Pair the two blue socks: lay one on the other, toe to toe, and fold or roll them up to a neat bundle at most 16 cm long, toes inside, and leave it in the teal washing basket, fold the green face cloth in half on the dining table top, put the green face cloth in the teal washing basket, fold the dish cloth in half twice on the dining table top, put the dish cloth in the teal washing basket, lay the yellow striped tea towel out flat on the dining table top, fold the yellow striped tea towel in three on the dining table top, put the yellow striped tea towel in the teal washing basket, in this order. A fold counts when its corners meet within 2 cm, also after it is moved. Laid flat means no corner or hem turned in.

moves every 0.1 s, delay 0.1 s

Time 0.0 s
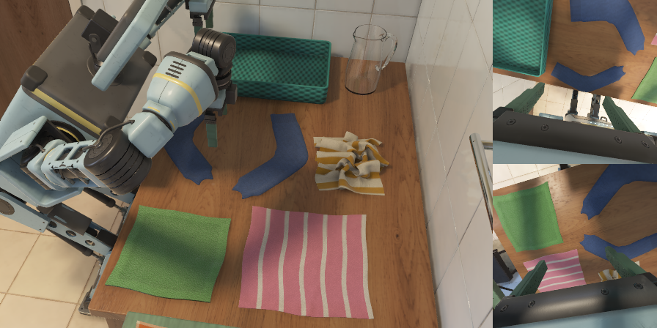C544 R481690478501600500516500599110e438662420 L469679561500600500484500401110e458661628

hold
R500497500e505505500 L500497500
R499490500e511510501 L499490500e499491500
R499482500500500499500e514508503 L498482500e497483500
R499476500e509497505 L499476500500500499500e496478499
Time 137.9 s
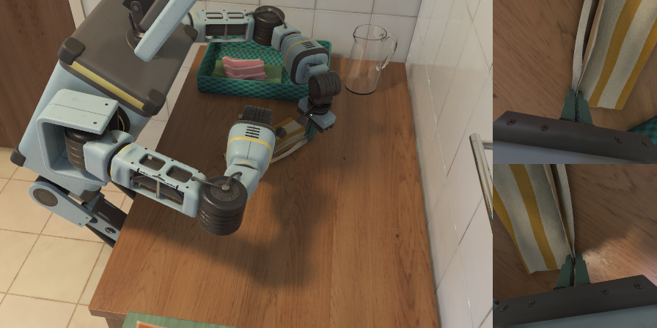C544 R500753503491599513561516423005e486695422 L546754541490599512439484577003e514691602

hold
R496496501499500500500 L499496503499500499500
R495486504497500499500 L497486505498500498500
R494472507495500498500 L495471508497500496500
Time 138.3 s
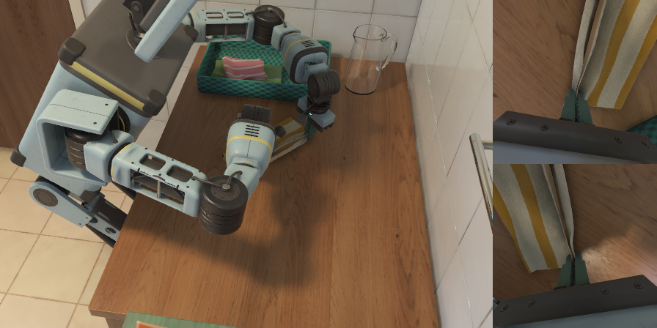C544 R499752504492599512561514422004e486695422 L545753542491599511439486578003e514691603

R493461509494500497500 L492459509495500495500
R496454507493499495500 L491451507494500495500e492477524
R501453502493498495500 L491449505494498495500e492476521
R511457490496492495500 L493454498496491495500e495478511
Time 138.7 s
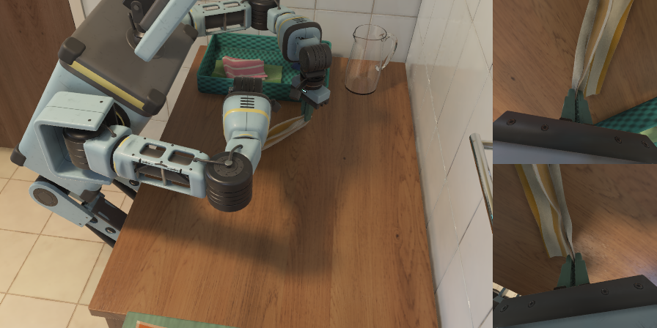C544 R497734507498600503563503422004e489684428 L542735545498600503438496578003e511684612

R521463477499485496500 L495461491498485496500
R528469468500482497500 L499468484500482497500
R531476464500482497500 L500475482500482497500
R532478463500482497500e486491475 L501478483500482497500
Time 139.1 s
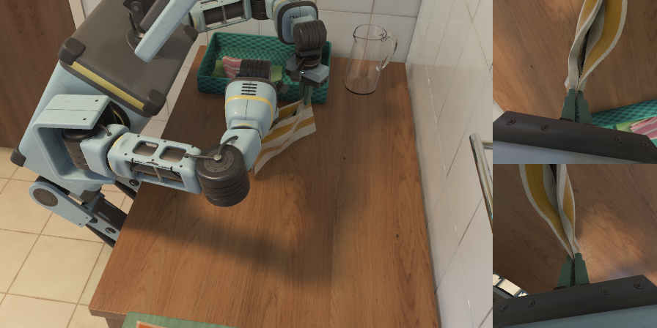C544 R505720498503600501576498435004e487674423 L540720541503600501424502565003e511676612

R532478464500482497500e487490479 L501478483500482497500
R531478464500482496500 L501478482500482497500
R532480463500481497500 L500479481501482497500
R534481464500481497500 L500481479500481497500
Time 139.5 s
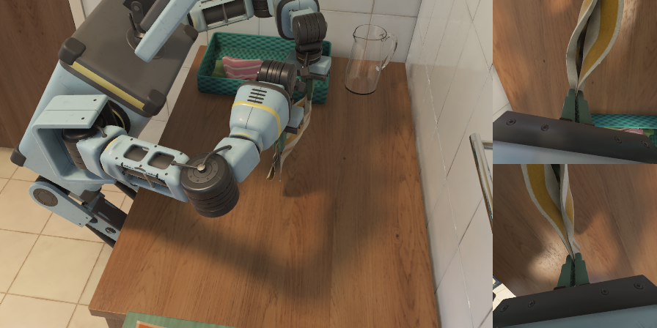C544 R521709480508600503592494461004e481671414 L540709533508600503408506538003e513670605

R536485465500480496500 L499485475500481497500
R539491466499479495500 L499491471499479496500e502488472
R542496466498478495500 L498495467498478495500e501489471
R543499468498477495500 L498498465498478495500e501492466
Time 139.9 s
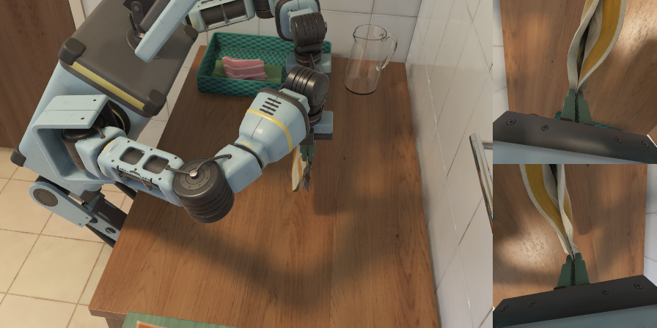C544 R537703464512599505599489491004e478671410 L540703521512599505401512508003e514664593

R543500469498477495500 L498500464498478495500e500494465
R543501469498477494500 L497501464498478496500e498494464
R541501471499478494500 L498500465498478496500
R535501476499482496500 L498500471498482496500
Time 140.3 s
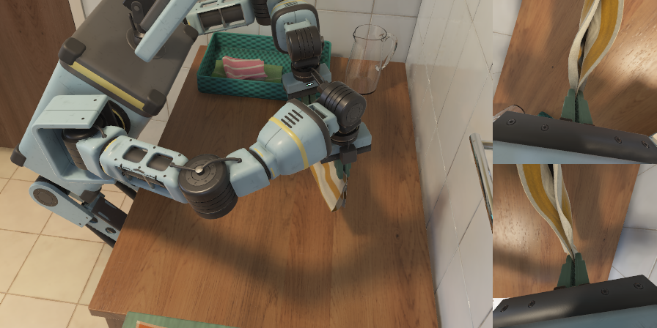C544 R556703450516598507595482525004e480671413 L539703505516598507405518475003e514661578

R527500482498486496500 L498499478498487496500
R515500491498492497500 L499500489499493498500
R504500498499497499500 L500500497
L500500500500499500500
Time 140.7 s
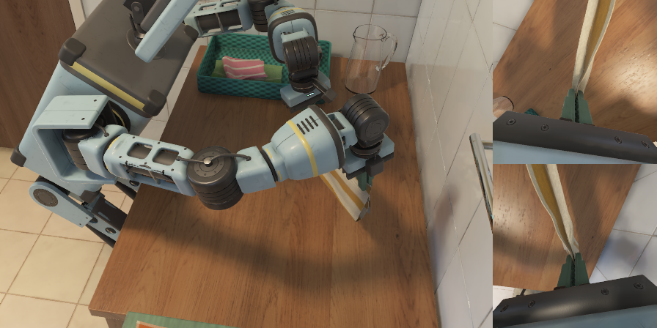C544 R565703443519598509589479541004e483671418 L538703497519598509411521459003e512660567

hold
hold
hold
B500500501
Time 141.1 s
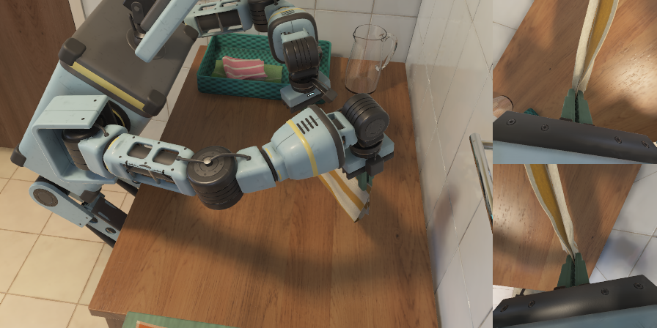C544 R565703443519598508589479541004e484671418 L538703497519598509411521459003e512660567

B498502509
B494506523
B490510538
B487513551
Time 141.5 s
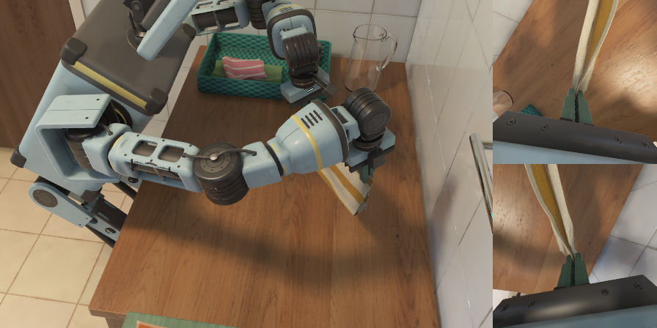C544 R567703449518598509588479544004e486671422 L538703502519598510413521456003e510660572

B484515561
B483517567
B482517570
B482517569
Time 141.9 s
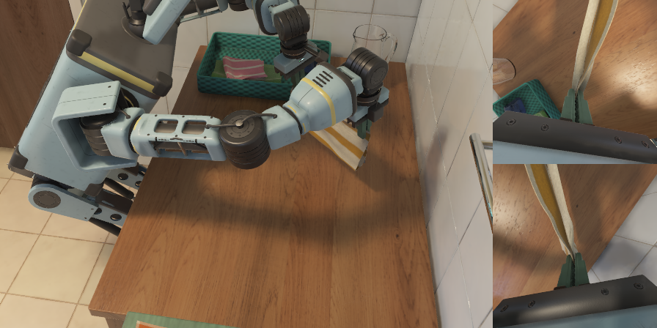C544 R572703487516598512578479559004e497671446 L534703534517598512422521441003e494660598

B483516565
B485514558
B488511547
B491508535
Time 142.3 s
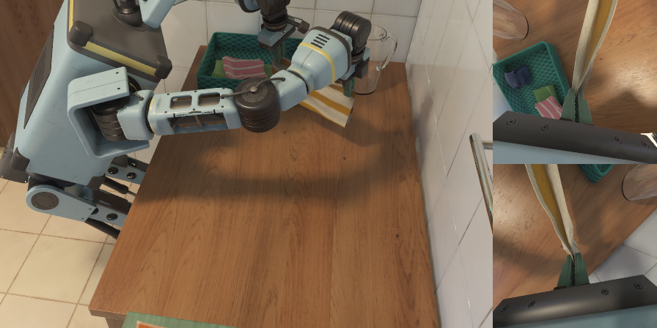C544 R568703534514598515564480574004e504671475 L521703572514598515437521425003e471660623

B495505520
B499502509
B500503511
B500507525
